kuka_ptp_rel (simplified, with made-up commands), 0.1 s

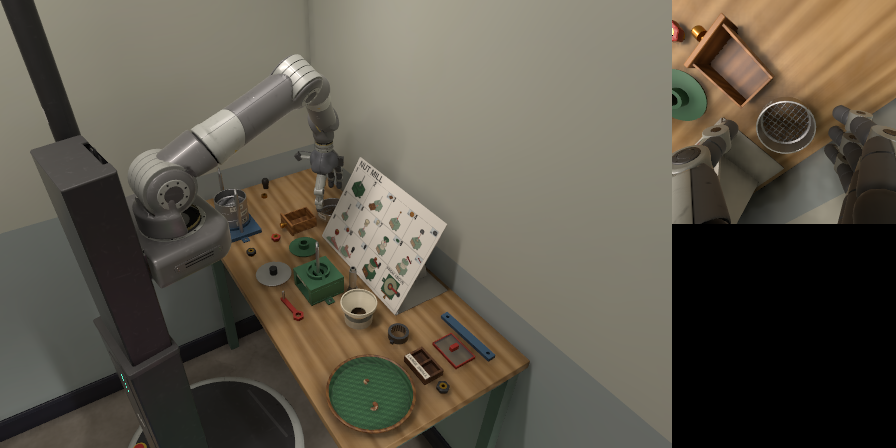R joints 4 66 35 80 -59 56 -5, 666 194 893, 0 0 -100, 82 57 0, 125, tips 0 -75 176, 30 73 178, 0 73 178, -30 73 178. Torso joints 899. Camera -253 -948 1863, 52 61 -60, 76 -65 -1

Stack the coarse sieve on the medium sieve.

PTP_REL {A1 0.08, A2 0.75, A3 -0.23, A4 -0.93, A5 0.01, A6 0.00, A7 -0.66}
GRIP(125.3)
